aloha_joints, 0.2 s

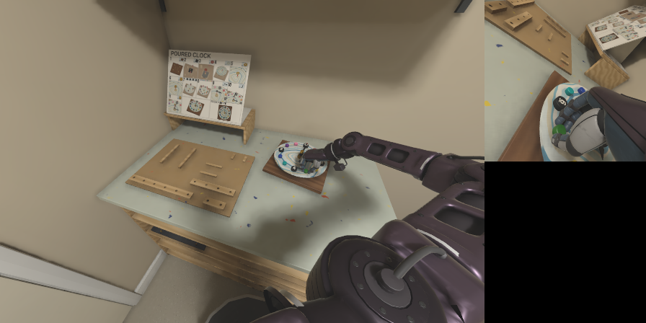R joints 85 105 -103 91 121 -41 -49, 346 -512 58, 4 2 -100, 95 30 4, 10, tips 13 27 104, 20 49 105, 5 50 105, -8 35 47, -18 35 43. Torso joints 607. Base. Head -34 44. Camera 117 -49 532, 60 -40 -69, -56 -83 0
[1.477, 1.826, -1.805, 1.593, 2.116, -0.709, -0.854, 0.12, 0.013, 0.027, 0.104, 0.020, 0.049, 0.105, 0.005, 0.050, 0.105, -0.008, 0.035, 0.047, -0.018, 0.035, 0.043, 0.607, 0.000, 0.000, 0.000, -0.591, 0.760]

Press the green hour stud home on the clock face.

[1.478, 1.816, -1.827, 1.580, 2.132, -0.695, -0.872, 0.00, 0.014, 0.043, 0.099, 0.018, 0.041, 0.102, 0.005, 0.043, 0.102, -0.008, 0.036, 0.047, -0.018, 0.035, 0.043, 0.606, 0.000, 0.000, 0.000, -0.591, 0.760]
